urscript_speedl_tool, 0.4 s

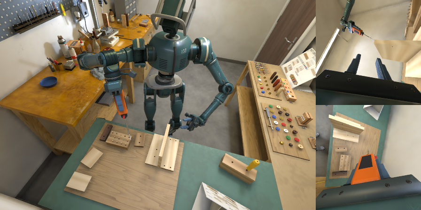R -137 524 463, 20 89 -42, 14 -45 -88, 42. L 209 822 590, -74 -47 -47, -24 85 -48, 44. Base. Camera 978, 4 74 67, 100 -5 0

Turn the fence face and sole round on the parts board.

speedl(in_tool([0.000, 0.000, 0.000, 0.00, 0.00, 0.00]), a=5) # right
rq_move(181) # right
speedl(in_tool([0.044, 0.054, 0.021, -0.08, -0.55, -0.96]), a=5) # left
rq_move(152) # left
set_base([0.000, 0.000, 0.000])
